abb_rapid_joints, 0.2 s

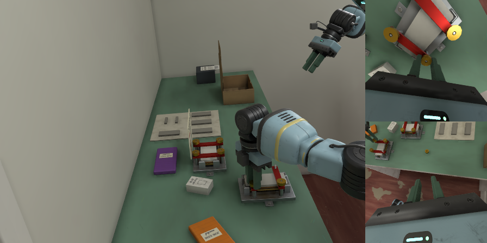R joints 151 77 -95 135 -85 66 28, 444 -249 1068, 54 36 -76, 57 -82 0, 26. L joints 114 39 -80 80 -96 95 -97, 599 264 886, 0 0 -100, -67 74 0, 24. Torso joints 366. Base. Camera 490 1109 1506, 31 -85 -43, -95 -29 -11
T_ROB_R: MoveAbsJ [150.8,77.1,-94.7,135.1,-85.0,66.4,27.5], vmax, fine, tool0;
T_ROB_R: g_MoveTo 26.0;
T_ROB_L: MoveAbsJ [113.5,39.2,-79.9,80.5,-96.0,95.0,-97.5], vmax, fine, tool0;
T_ROB_L: g_MoveTo 24.4;
Set_torso [365.7];
Set_base [0.0,0.0,0.0];

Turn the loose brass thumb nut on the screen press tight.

T_ROB_R: MoveAbsJ [150.8,77.2,-94.7,135.1,-85.0,66.4,27.5], vmax, fine, tool0;
T_ROB_L: MoveAbsJ [113.8,39.2,-80.4,80.6,-95.8,94.8,-126.7], vmax, fine, tool0;
T_ROB_L: g_MoveTo 19.9;
Set_base [-0.1,0.0,0.0];
